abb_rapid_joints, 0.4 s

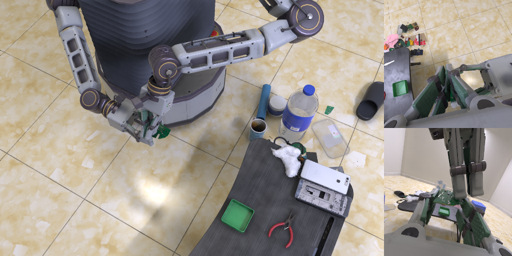R joints 30 -1 -63 58 136 -40 66, 480 299 499, 1 100 1, 100 -1 1, 51. L joints 4 62 -23 126 40 -72 44, 502 306 545, 45 -4 -89, -1 -100 4, 3. Torso joints 48. Camera 903 705 1500, -43 -26 -86, -50 86 -2
T_ROB_R: MoveAbsJ [30.4,-1.0,-62.6,58.0,135.9,-40.4,65.5], vmax, fine, tool0;
T_ROB_R: g_MoveTo 50.5;
T_ROB_L: MoveAbsJ [4.0,62.1,-22.7,126.5,40.5,-72.2,44.5], vmax, fine, tool0;
T_ROB_L: g_MoveTo 3.4;
Set_torso [47.7];

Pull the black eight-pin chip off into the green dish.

T_ROB_R: MoveAbsJ [29.8,-0.3,-62.2,58.0,136.1,-40.6,65.1], vmax, fine, tool0;
T_ROB_R: g_MoveTo 40.8;
T_ROB_L: MoveAbsJ [4.0,63.2,-22.0,126.5,40.9,-72.5,43.9], vmax, fine, tool0;
T_ROB_L: g_MoveTo 0.0;
